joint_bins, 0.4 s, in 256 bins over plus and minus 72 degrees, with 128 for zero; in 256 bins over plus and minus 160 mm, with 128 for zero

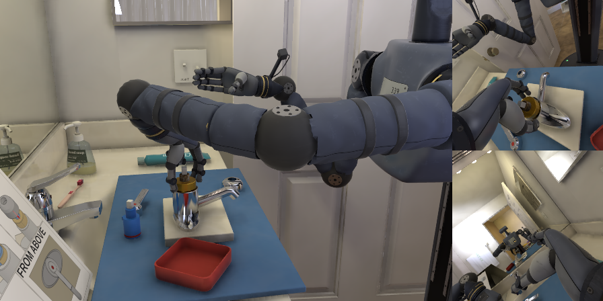R joints 6 14 19 141 43 -53 64, 493 -227 290, 62 78 -5, 75 -58 31, 96, tips 15 -12 123, 21 106 124, 4 106 125, -13 107 122, -28 104 102. L joints 85 16 -79 58 118 -92 -83, 561 31 115, -1 0 -100, 60 80 0, 57, tips 15 -11 124, 24 -83 125, 6 -83 125, -10 -40 66, -21 -39 60. Torso joints 622. Base. Camera 493 870 453, -2 -95 -31, -100 3 -1

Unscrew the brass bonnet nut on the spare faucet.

128 128 128 128 128 128 128 255 128 128 128 128 128 128 128 128 128 128 128 128 128 128 128 128 129 128 129 128 128 128 126 128 124 128 128 131 128 128 132 128 128 128 128 128 128 128 128 128 128 128
